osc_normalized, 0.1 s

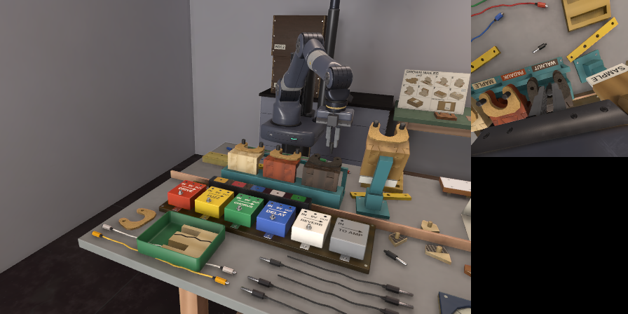R 555 339 202, -10 1 -99, -4 100 2, 14. Base. Camera 1633 533 578, -82 -43 -38, -47 88 1

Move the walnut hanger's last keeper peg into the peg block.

[-0.029, -0.134, 0.022, 0.005, -0.022, 0.000, 0.86, 0.000, 0.000, 0.000]
